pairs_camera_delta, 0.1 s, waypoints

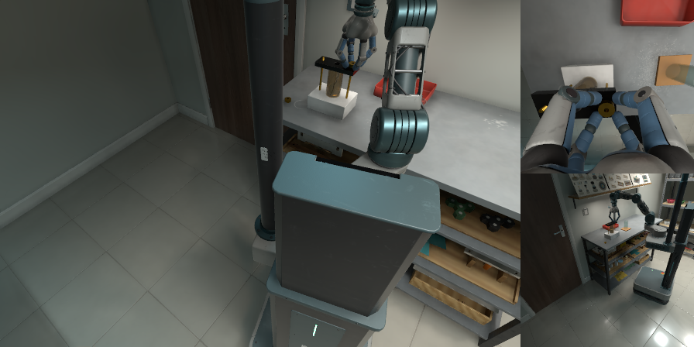R 330 -392 1034, 5 69 72, 10 72 -69, 32, tips 0 -26 157, 25 0 157, 0 25 157, -26 0 158. Base. Camera 1564, -5 -69 -73

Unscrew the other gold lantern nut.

position x=-1 y=+0 z=-1 rotation rx=+0.0 ry=+0.1 rz=+0.0 grip=+7 thumb thumb_x=+0 thumb_y=-2 thumb_z=+0 index index_x=+4 index_y=+0 index_z=+0 middle middle_x=+0 middle_y=+4 middle_z=+0 ring ring_x=-3 ring_y=+0 ring_z=+0
